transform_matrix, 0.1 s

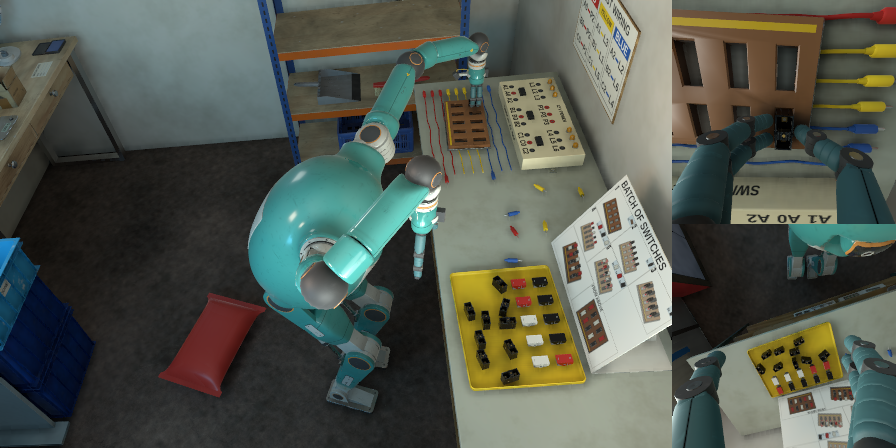R 320 -190 1153, 0 0 -100, 0 100 0, 126, tips 0 -75 146, 12 74 147, -12 74 147. L 322 774 859, 1 -1 -100, -22 97 -1, 23, tips 0 20 145, 12 -20 146, -12 -20 146. Base. Camera 484 -1022 2188, -28 62 -74, 95 28 -12
right matrix: -1.000 0.000 0.000 0.320 0.000 1.000 0.001 -0.190 0.000 0.001 -1.000 1.153; gripper: 0.126; thumb: 0.000 -0.075 0.146; index: 0.012 0.074 0.147; middle: -0.012 0.074 0.147
left matrix: -0.975 -0.224 0.005 0.322 -0.224 0.974 -0.009 0.774 -0.003 -0.010 -1.000 0.859; gripper: 0.023; thumb: 0.000 0.020 0.145; index: 0.012 -0.020 0.146; middle: -0.012 -0.020 0.146
base: 0.000 0.000 0.000

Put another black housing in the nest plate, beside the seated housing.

left matrix: -0.974 -0.224 0.006 0.322 -0.224 0.974 -0.009 0.774 -0.003 -0.010 -1.000 0.860; gripper: 0.030; thumb: 0.000 0.024 0.146; index: 0.012 -0.023 0.147; middle: -0.012 -0.023 0.147
